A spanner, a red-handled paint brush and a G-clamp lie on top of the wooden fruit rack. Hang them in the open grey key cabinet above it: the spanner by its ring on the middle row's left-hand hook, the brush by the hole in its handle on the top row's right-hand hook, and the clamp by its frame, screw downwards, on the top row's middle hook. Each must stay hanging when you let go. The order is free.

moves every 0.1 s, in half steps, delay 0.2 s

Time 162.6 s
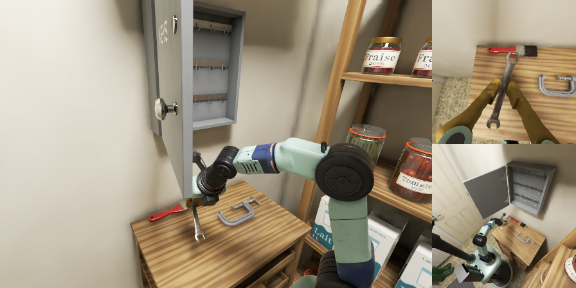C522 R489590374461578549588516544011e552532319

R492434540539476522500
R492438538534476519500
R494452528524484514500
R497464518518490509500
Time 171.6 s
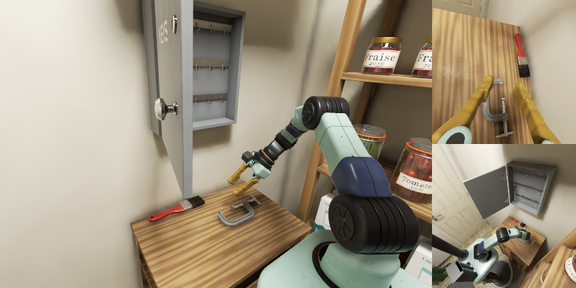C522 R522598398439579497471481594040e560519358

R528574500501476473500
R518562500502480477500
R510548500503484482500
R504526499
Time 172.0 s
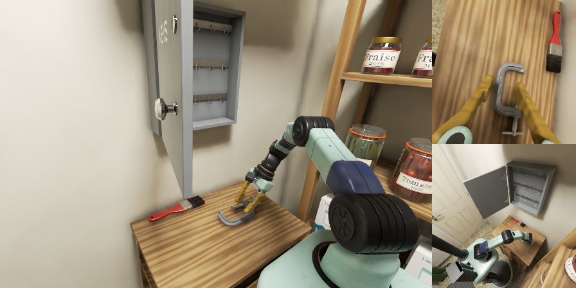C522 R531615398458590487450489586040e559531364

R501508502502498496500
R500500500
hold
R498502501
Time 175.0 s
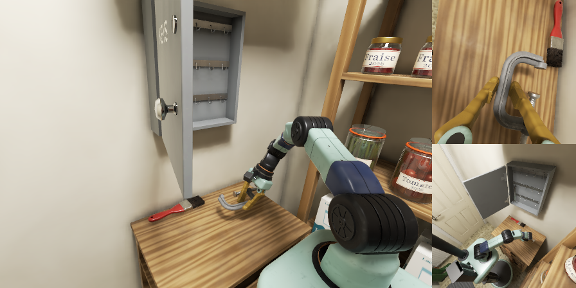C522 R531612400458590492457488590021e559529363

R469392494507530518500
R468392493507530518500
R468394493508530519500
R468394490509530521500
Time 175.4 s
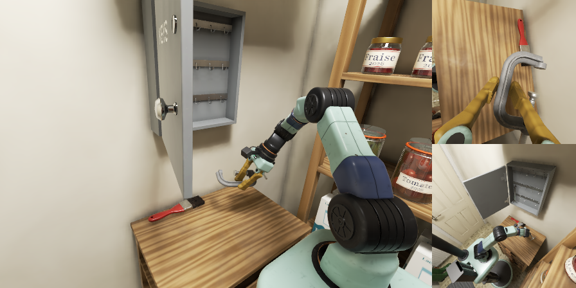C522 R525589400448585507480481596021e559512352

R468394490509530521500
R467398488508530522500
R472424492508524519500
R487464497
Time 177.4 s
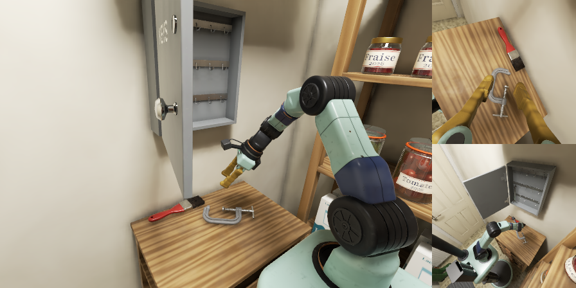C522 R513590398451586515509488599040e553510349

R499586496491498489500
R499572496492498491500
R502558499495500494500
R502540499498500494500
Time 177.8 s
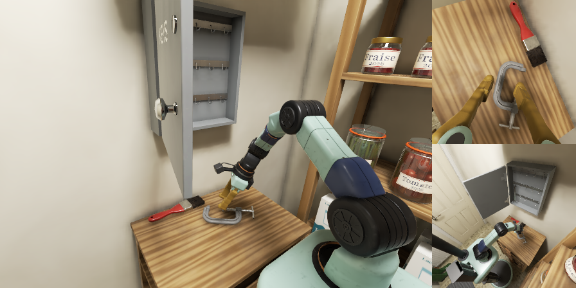C522 R512609397458591506506496600040e548523358

R502520499
hold
hold
hold
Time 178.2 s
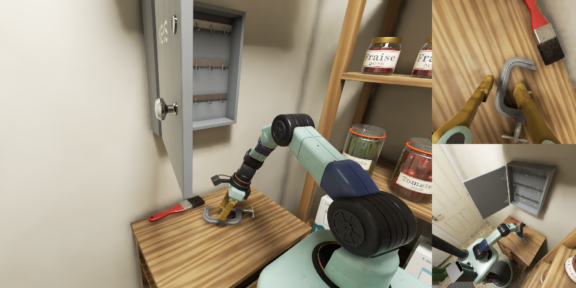C522 R512621396463593502505500600040e546530361

hold
R501522502
R504544502
R504546502
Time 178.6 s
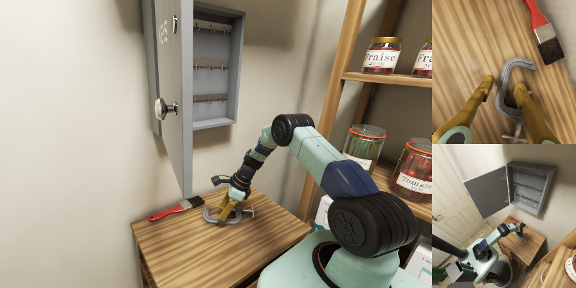C522 R512621396463593502505500600040e546530361

R501536502
R500522500
R500512500
hold
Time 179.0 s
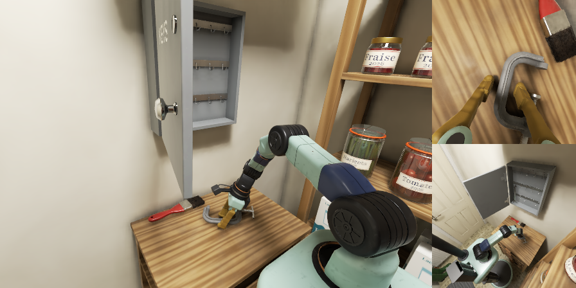C522 R513630396463593502505500600040e546537363

hold
hold
R502502499500500500460
hold
hold
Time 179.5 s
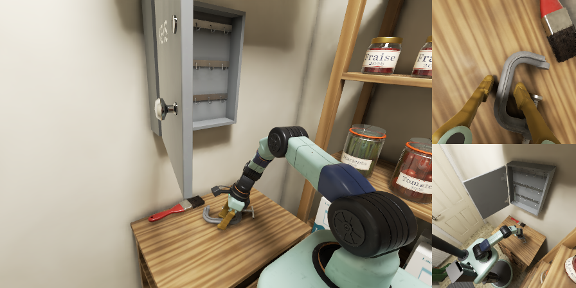C522 R513631396463593502505500600040e546538363

hold
hold
hold
hold
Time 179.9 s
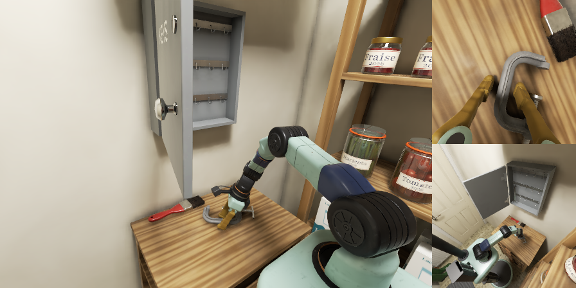C522 R513631396463593502505500600035e546538363

hold
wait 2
R500484503
R500462503
R500444500501504502500
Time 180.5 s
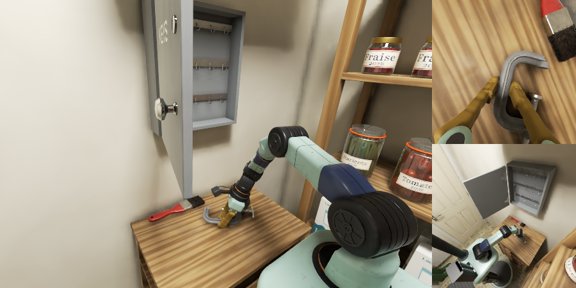C522 R513631396463593502506500600021e546537363

R500432497504508502500
R497420497507514505500
R495408497508518506500
R492396496509520508500
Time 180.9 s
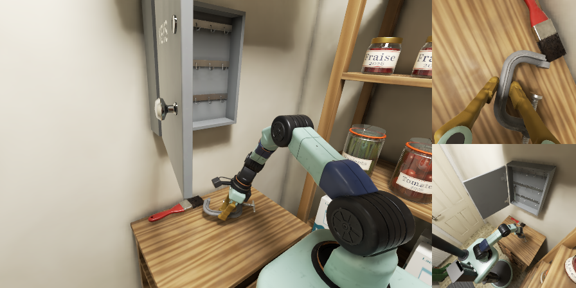C522 R513620396462592504509499600021e547529360

R489388493512522508500
R488386489515522511500
R487386487514522514500
R487386487517522517500
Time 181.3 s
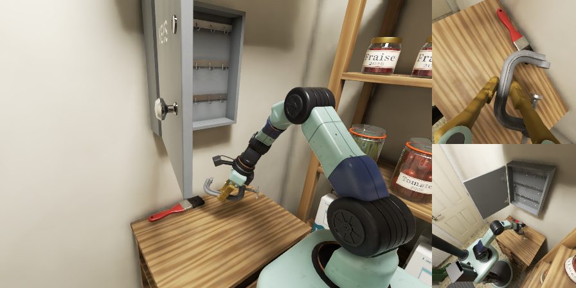C522 R511599396459590517525492597021e549512350

R485386489518522519500
R484384490519520520500
R482384494522520523500
R480384498523520528500
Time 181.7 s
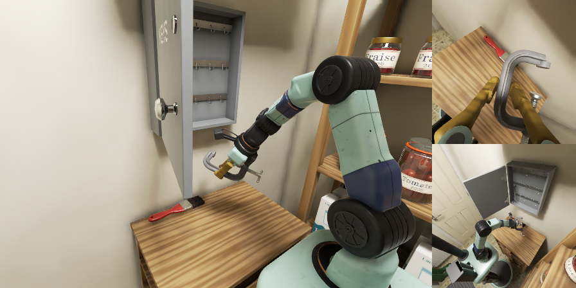C522 R509575393454581536542485589021e554499333

R477382501524520529500
R478380505525518531500
R478380508527516532500
R478380508528516534500
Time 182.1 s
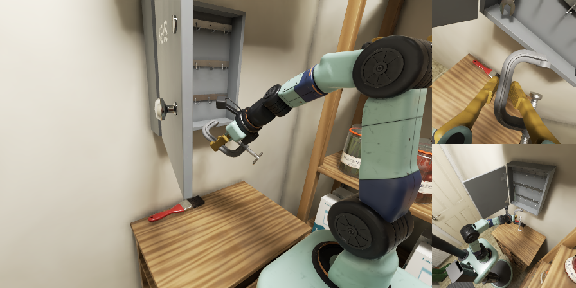C522 R504550392447564555559481579021e560495318

R481386508526514535500
R487414506520510528500
R491446502513506515500
R496470501509502508500
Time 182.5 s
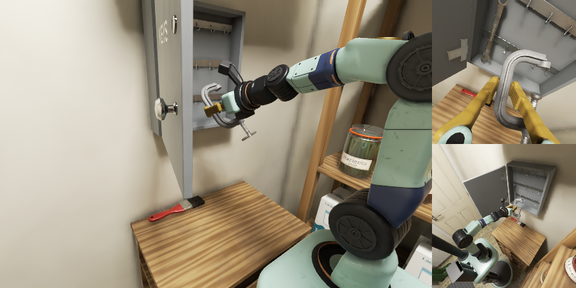C522 R500526395442538572572484567021e564495311

R498482501505502503500
R500488500503500503500
R500486500503500503500
R497466503509504508500
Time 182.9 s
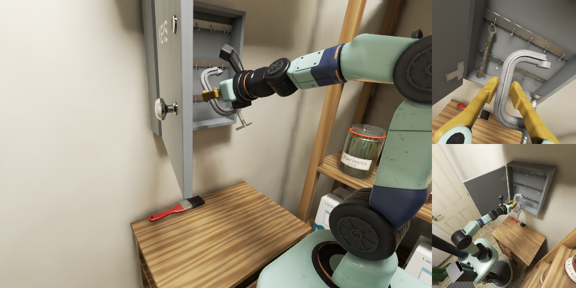C522 R498518395441528576576486564021e564495310

R492444506514506517500
R485420513519506526500
R478400518524506532500
R475400520524506532500
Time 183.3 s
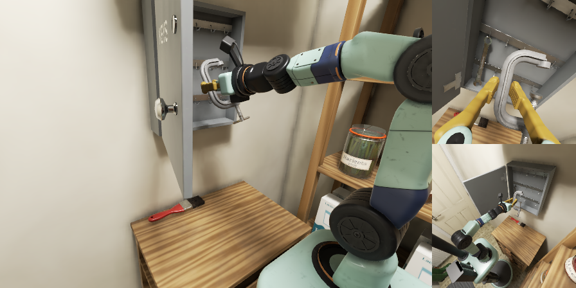C522 R497511396441519579578488561021e564495311

R475414520520504530500
R477432519516502523500
R481448515512500518500
R492470506509500511500
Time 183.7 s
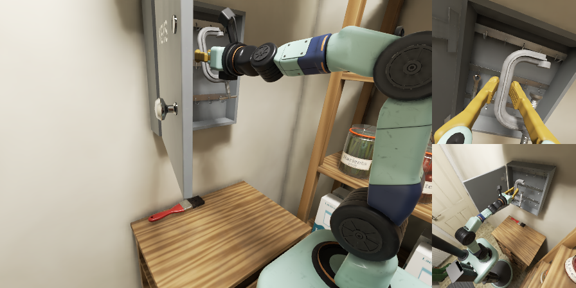C522 R493494401443497582582496557021e560495315

R500488500
hold
hold
hold
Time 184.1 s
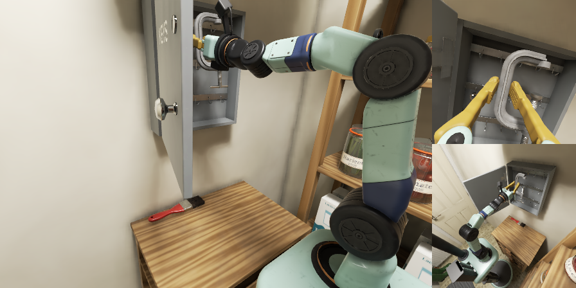C522 R489485404445484582583502556021e557495318

hold
R502496499
hold
hold
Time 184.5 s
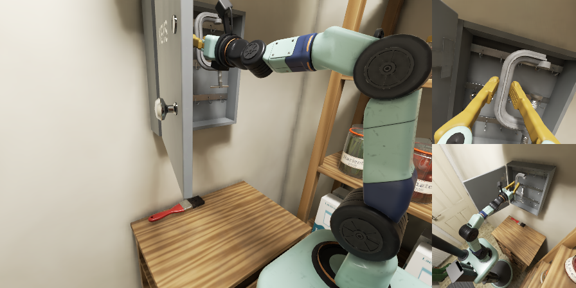C522 R489485404445484582583502556021e557495318

R503498497
hold
R501498502
R495496512497502497500
R488496523492502494500
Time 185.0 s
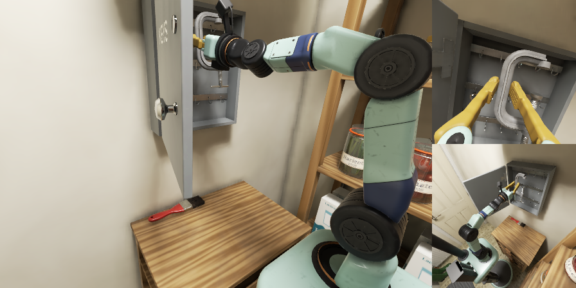C522 R490485403445484582583502556021e557495318

R488496523493502495500
R487496519495500497500
R483498524499500498500
R479498531504500502500
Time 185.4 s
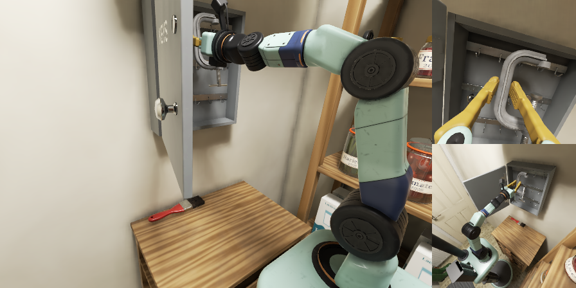C522 R487485408445489583583502555021e554496321

R479498531505500503500
R482500525504500502500
R489504515
R497506505
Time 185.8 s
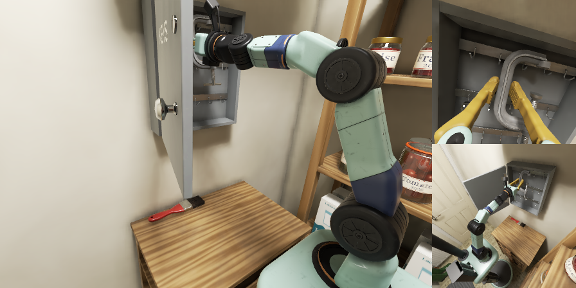C522 R483485414445489583583502555021e549499328

R502506499
R503506497
R502504499503500500500
R503504500
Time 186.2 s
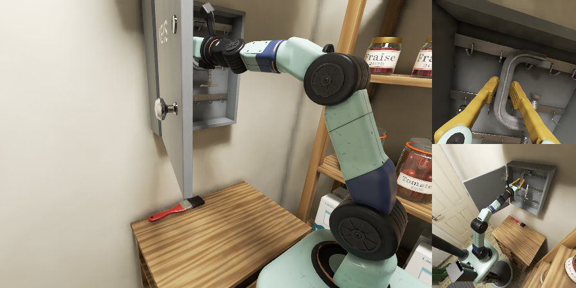C522 R481486417445488583583502555021e547500330

hold
hold
hold
hold
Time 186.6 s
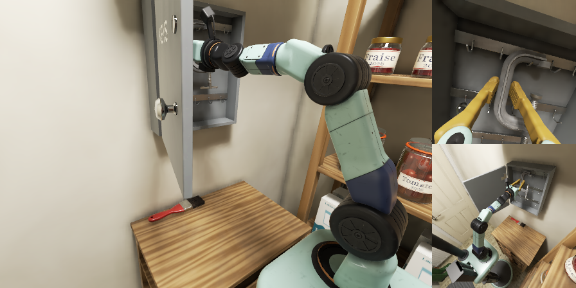C522 R481488417445487583583502555021e547500330

R500498497
R500500497501500502513
hold
hold
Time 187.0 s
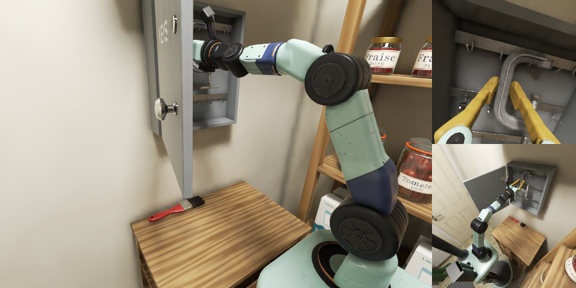C522 R481488417445487583583502555021e547500330

hold
hold
hold
R505502496
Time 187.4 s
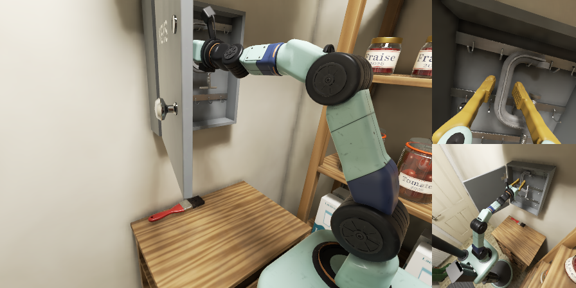C522 R481487416445486583583502555034e547500330

R511502485
R521504469
R530506455
R533506449
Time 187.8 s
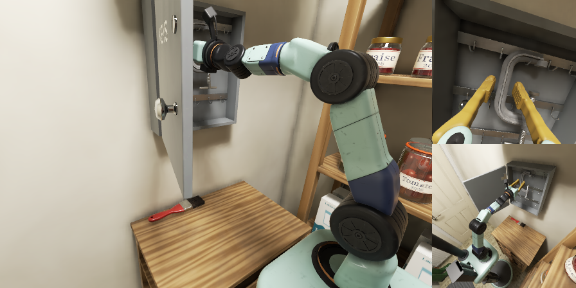C522 R483488414445486583583502555034e549499328

R533506452
R525506467
hold
hold
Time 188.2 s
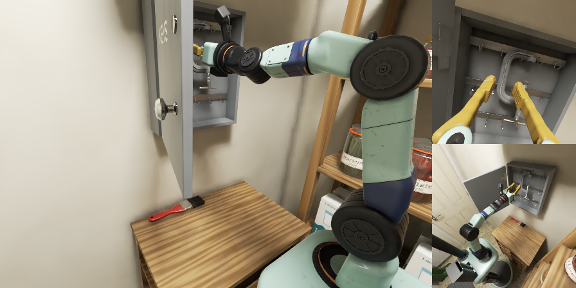C522 R490489404445486583583502555034e556495319

R500502503
hold
hold
R496528495497498487466
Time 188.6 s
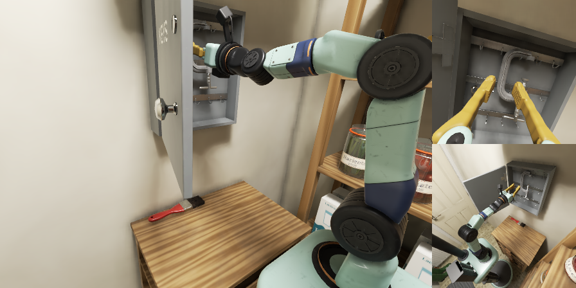C522 R490490403445486583583502555034e558495317

R491560492494498474500
R490582490492496465500
R490598488490496459500
R493610488488494453500
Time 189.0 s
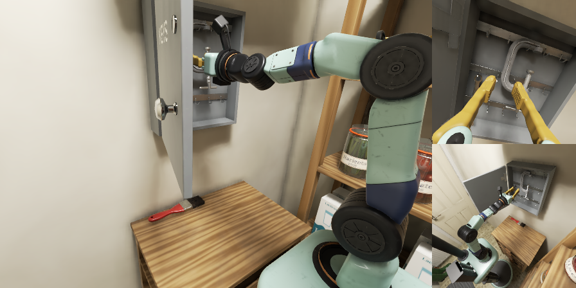C522 R489498402443495582582493556026e558495317

R494616489486490452500
R495618491485488450500
R498618494485486450500
R499616498485482453500
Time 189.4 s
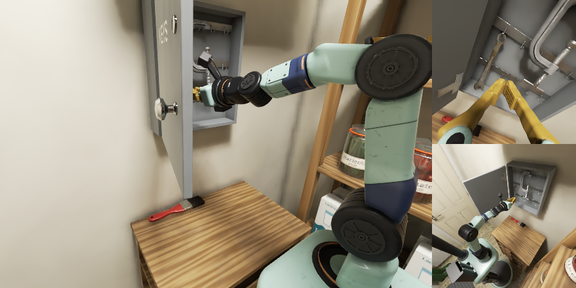C522 R487522399442522578573471562000e557495318

R503610503484482456500
R501584504489484468500
R501554504492490481500
R503530503495494491500
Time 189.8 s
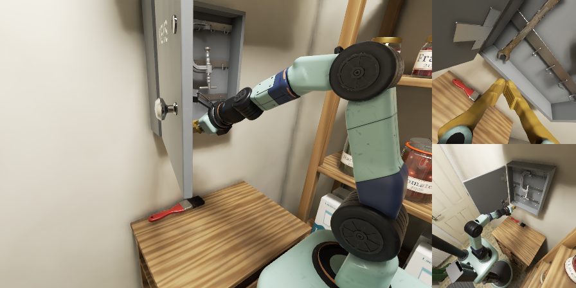C522 R487545399444548567552457574000e552497324

R504516502498498494500
R503510500
R501508502499498498500
R500510503497498497500
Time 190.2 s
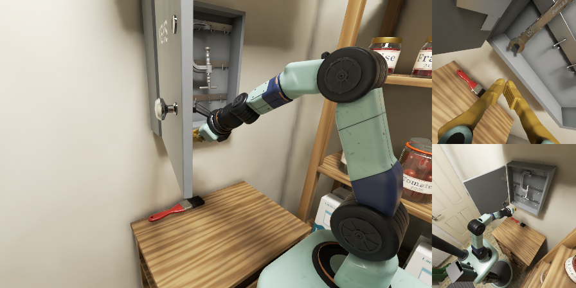C522 R487551399445554564546456577000e550498327

R500512503499496496500
R500526503498494491500
R499544506495490488500
R495568512494482484500
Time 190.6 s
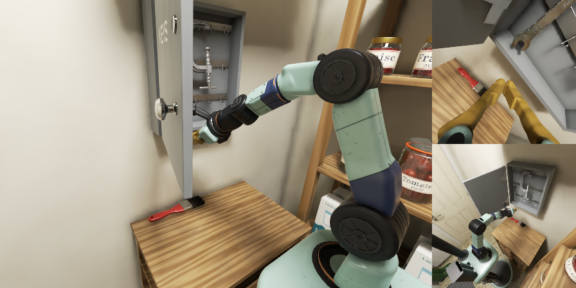C522 R487554400445557562542455579000e549499328

R491586518495476481500e472534551
R487598521496474483500
R478606523499472483500
R468608521503470485500
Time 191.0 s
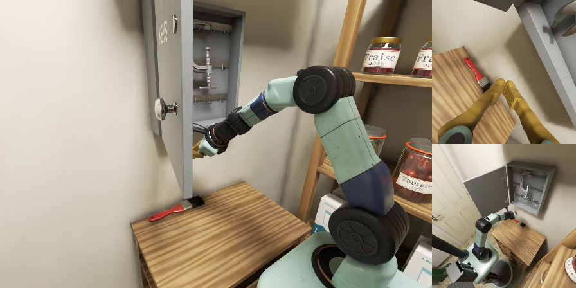C522 R485569402445566552526454585000e545504335

R461600519505472488500
R457598517508474491500
R453596515511476494500
R456590518513478497500
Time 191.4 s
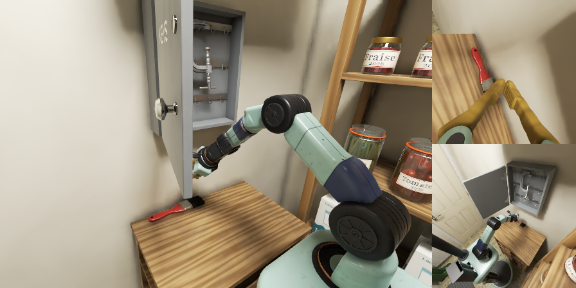C522 R478592407443571541502451587000e537517348

R463582518514480499500
R473568514513484500500
R482554512513488500500
R491534508508492501500
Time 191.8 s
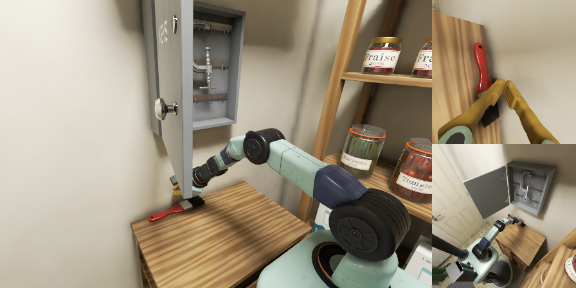C522 R469612410438569538487444582000e531538355

R496514501
R498502501
hold
hold
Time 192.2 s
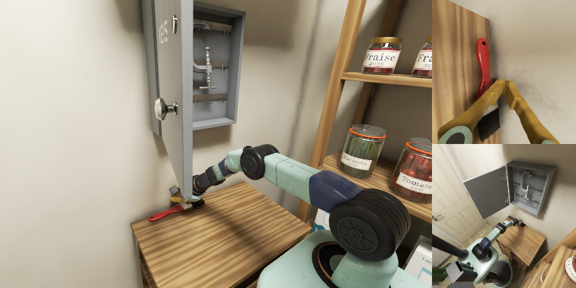C522 R467618411436567538483440578000e530548356

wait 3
R498500501
hold
hold
R501502502
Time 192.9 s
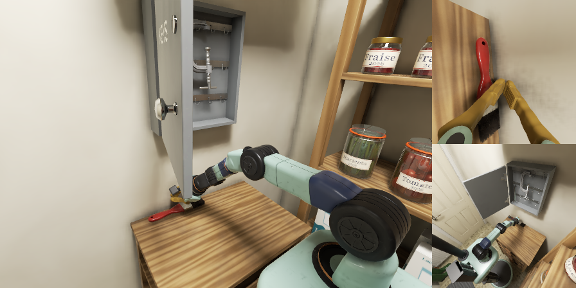C522 R467618411436567538483440578000e530548356

R501520502
R503538500
R503538500
R501528502
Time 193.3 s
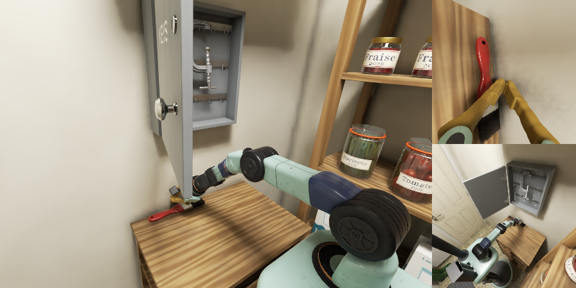C522 R467619412436567538483440578000e530550356

R501518502
R502510499
R511504488495496497500
R522504477489492493500
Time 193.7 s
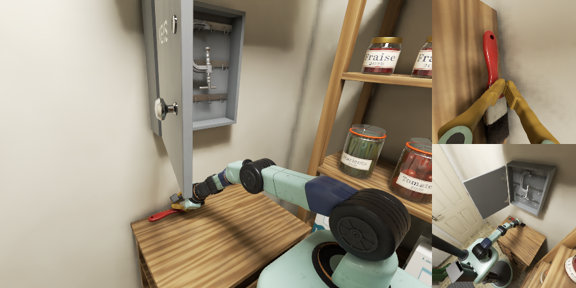C522 R468626412436567538483440578000e530557356

R530504467482488491500
R535504461478486489500
R540504454476484486500
R546504449475484485500
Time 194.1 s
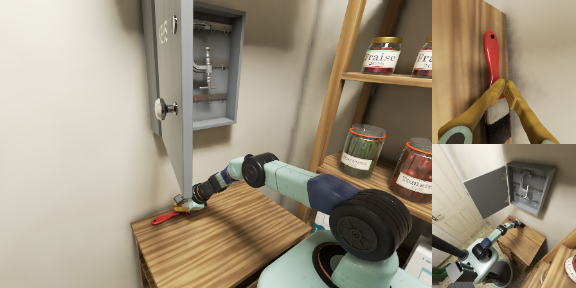C522 R471627408437572530477446581000e532553357

R548506445472482484500
R550506444470482483500
R551506445470482483500
R548506448472482484500
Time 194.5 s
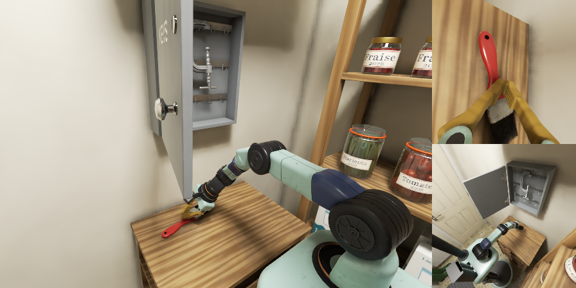C522 R480627397442581508463464586000e535546359

R543506452473482486500
R540504454476484486500
R535504461480488488500
R529502469482490491500
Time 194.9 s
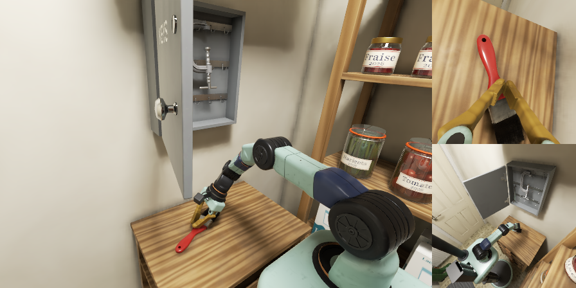C522 R490627387452586485449486585000e537544361

R518492480
R504480489496496498540
R483476483499498498540
R467478470499500498540
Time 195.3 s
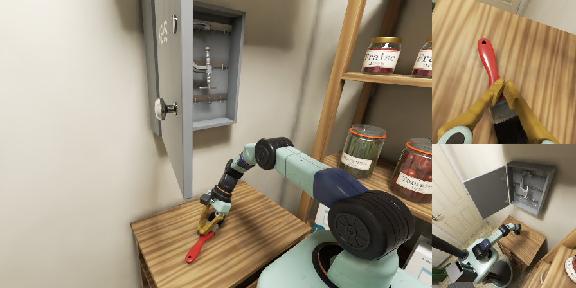C522 R496627380458587472443499582000e539544361

R461478462500500500540
R462480464500500500540
R477488478498500501535
R494496492
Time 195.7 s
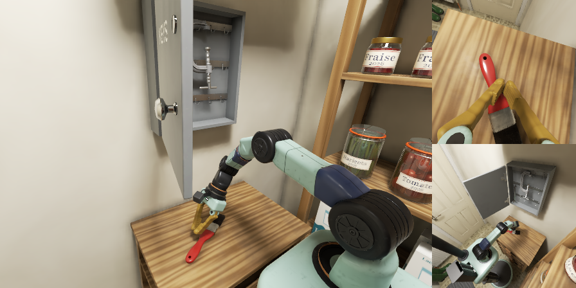C522 R491622375459587472442500582010e535538358

hold
hold
R500500500500500500500
hold
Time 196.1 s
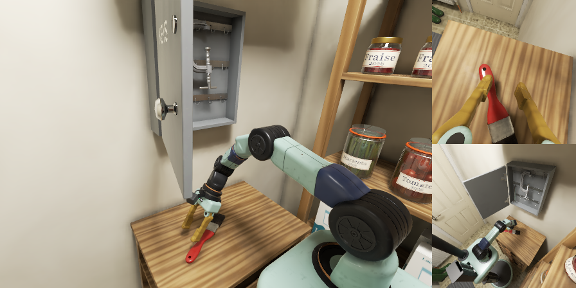C522 R488620372459587471442500582045e533536357

R500498500
hold
hold
R506502495500486500500
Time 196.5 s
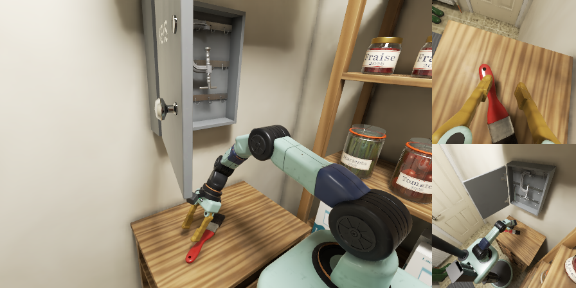C522 R488620372459587471442500582045e533536357

R511502491500470500500
R511500488500466500500
R511500488500466500500
R513500487500466500500
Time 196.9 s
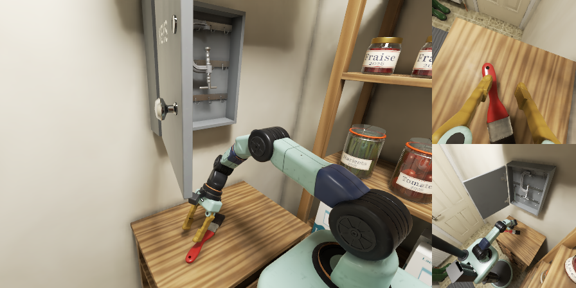C522 R489620371462587467434500575045e533538357

R514500489500466500500
R512500490500466500500
R512504490499468498500
R508524494499480498500
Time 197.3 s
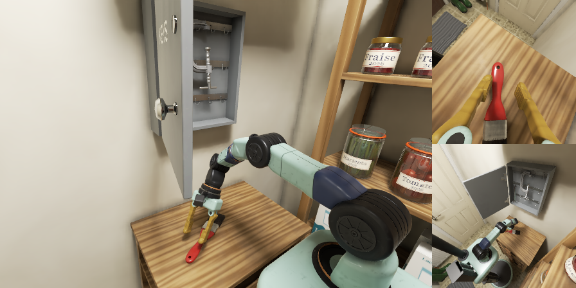C522 R491620368472587459417499556045e532542357

R502542496500492500500
R499544498
R500534500
R501522502
